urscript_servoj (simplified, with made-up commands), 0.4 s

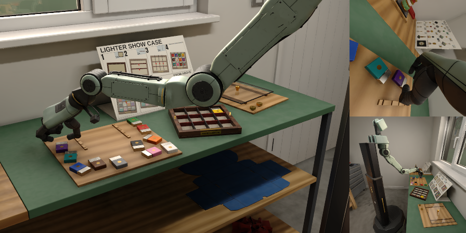R joints 13 33 59 2 -48 -41, 805 -165 38, 14 -40 -91, 94 33 0, 24, tips 22 26 128, 22 86 130, 8 52 90, -14 49 80. Torso joints 684. Base. Camera 339 965 629, 7 -91 -40, -100 -8 1
servoj([0.2200, 0.5823, 1.0234, 0.0398, -0.8450, -0.7176])
rq_move(202)
set_thumb([0.022, 0.026, 0.128])
set_index([0.022, 0.086, 0.130])
set_middle([0.008, 0.052, 0.090])
set_ring([-0.014, 0.049, 0.080])
set_torso([0.684])
set_base([0.000, 0.000, 0.0000])

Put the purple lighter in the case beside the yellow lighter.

servoj([0.1974, 0.5545, 1.0374, 0.0296, -0.8302, -0.6994])
set_index([0.022, 0.087, 0.130])
set_base([0.000, 0.000, 0.0001])
